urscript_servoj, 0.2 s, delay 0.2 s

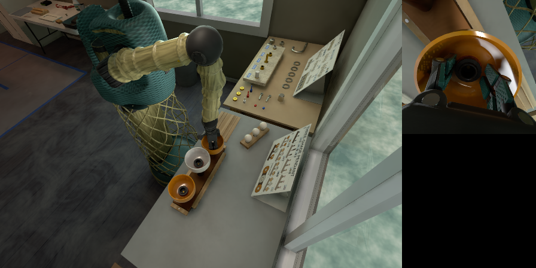R joints 116 1 11 126 -136 -15 -72, 506 -136 107, 2 0 -100, -54 84 -1, 62. Torso joints 826. Base. Camera 828 -752 1144, -33 51 -80, 90 43 -10
servoj([2.0248, 0.0128, 0.1992, 2.2025, -2.3682, -0.2611, -1.2552])
rq_move(113)
set_torso([0.826])
set_base([0.000, 0.000, 0.0000])

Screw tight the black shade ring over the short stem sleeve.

servoj([2.0259, 0.0047, 0.1961, 2.1993, -2.3670, -0.2522, -1.2616])
rq_move(159)
